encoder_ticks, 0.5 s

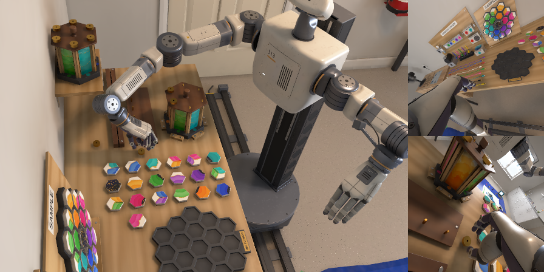R joints 86 15 -100 33 132 -100 -129, 626 -146 43, 5 13 -99, -81 58 4, 35, tips 15 22 124, 24 72 125, 6 72 126, -10 41 66, -22 39 60. L joints 89 93 -53 105 92 -89 13, 429 499 308, 0 0 -100, -100 0 0, 96, tips 15 12 123, 21 -106 124, 4 -106 125, -13 -107 122, -28 -104 102. Torso joints 625. Base. Camera 1175 665 1197, -49 -46 -74, -76 64 11
3030,2222,914,2424,3552,910,578,35,15,22,124,24,72,125,6,72,126,-10,41,66,-22,39,60,3059,3107,1447,3246,3090,1039,2194,96,15,12,123,21,-106,124,4,-106,125,-13,-107,122,-28,-104,102,625,0,0,2048

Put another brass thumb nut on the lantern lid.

3012,2214,916,2404,3541,917,562,36,15,22,124,24,71,125,6,72,125,-10,41,66,-21,39,60,3059,3107,1447,3245,3091,1039,2193,96,15,12,123,21,-106,124,4,-106,125,-13,-107,122,-28,-104,102,625,0,0,2048
